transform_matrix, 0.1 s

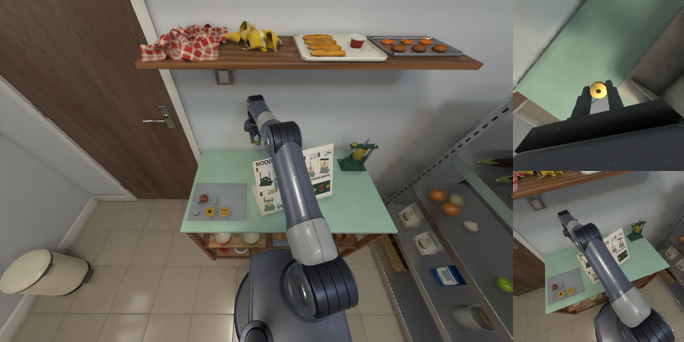R 714 158 218, 1 0 -100, -41 -91 0, 29. Base. Head 0 52. Camera 18 154 849, 62 0 -79, 0 -100 0
matrix: 0.913 -0.408 0.006 0.714 -0.408 -0.913 0.000 0.158 0.005 -0.002 -1.000 0.218; gripper: 0.029
base: 0.000 0.000 0.000
head: 0.001 0.902

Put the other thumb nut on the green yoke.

matrix: 0.913 -0.409 0.006 0.714 -0.409 -0.913 0.000 0.158 0.005 -0.003 -1.000 0.218; gripper: 0.000
base: 0.000 -0.001 0.000
